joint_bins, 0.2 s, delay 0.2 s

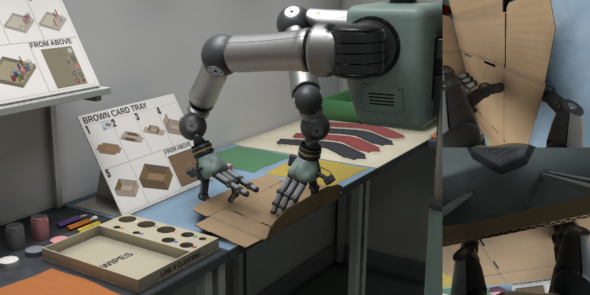R joints 97 -5 -130 124 -59 -25 137, 324 -26 18, 20 -1 -98, 23 97 3, 126, tips 0 -76 145, 23 75 146, 0 74 147, -23 74 147. L joints 89 -1 -131 58 -70 42 -38, 495 78 23, -46 4 -89, 89 -7 -46, 36, tips 0 28 129, 23 -101 130, 0 -26 130, -23 -101 130. Torso joints 764. Base. Camera -444 1613 646, 51 -82 -25, -85 -52 -1

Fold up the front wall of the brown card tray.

130 129 130 130 127 129 130 255 128 128 128 128 128 128 128 128 128 128 128 128 128 128 128 128 128 128 128 74 128 128 128 128 128 128 128 128 128 128 128 128 128 128 128 128
